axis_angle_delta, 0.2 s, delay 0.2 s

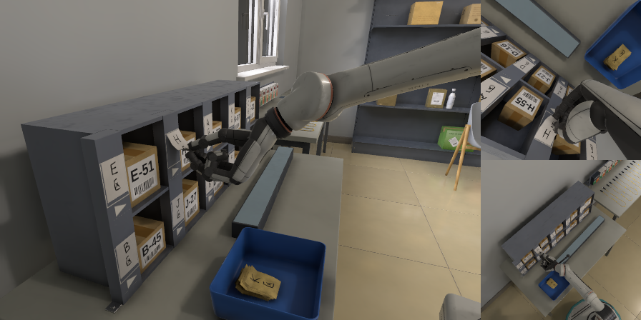R 735 98 264, 96 27 -1, -3 7 -100, 0, tips 21 55 176, 33 74 178, 9 74 177, -14 57 91, -30 55 83. Base. Camera 326 580 485, 48 -80 -36, -85 -52 1

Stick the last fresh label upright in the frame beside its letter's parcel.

position: 1.6 0.3 -0.5; rotation: -0.18 0.98 0.01 11.0; thumb: 0.0 0.1 0.0; index: 0.0 0.0 0.0; middle: 0.0 0.0 0.0; ring: 0.0 0.0 0.0; little: 0.0 0.0 0.0
base: 0.0 0.0 0.0
